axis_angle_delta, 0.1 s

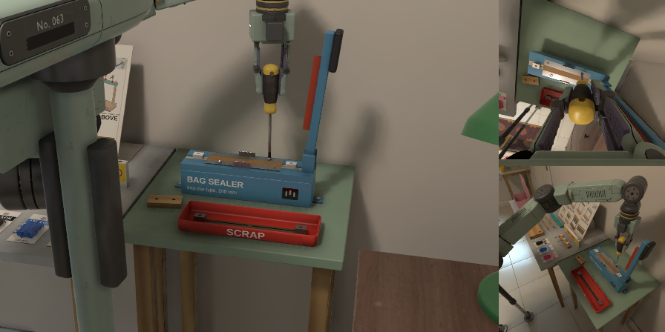R 788 -149 242, 0 -2 -100, 42 -91 2, 30. Base. Camera -449 -498 642, 87 27 -41, 31 -95 3

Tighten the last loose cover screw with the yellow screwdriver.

position: 0.1 -0.2 -0.3; rotation: 0.01 -0.02 -1.00 28.6; gripper: 0.1
base: 0.0 0.0 0.0
